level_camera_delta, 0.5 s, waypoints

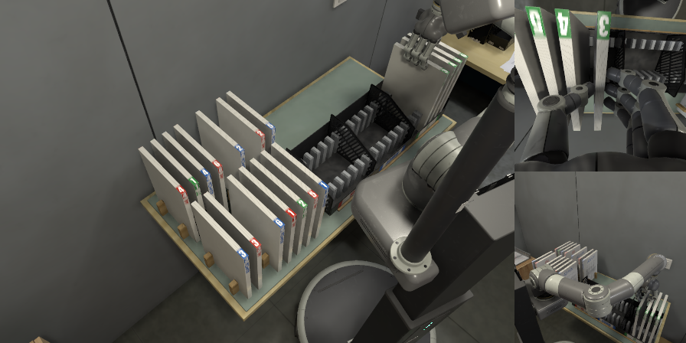R 542 944 1134, -3 100 -3, -74 -4 -68, 15, tips 0 -20 175, 30 18 178, 0 18 178, -30 18 178. Base. Camera 1261, -1 82 58, 100 2 0

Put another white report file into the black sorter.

R497484498499500500503t500498500i500501500m500502500r500501500
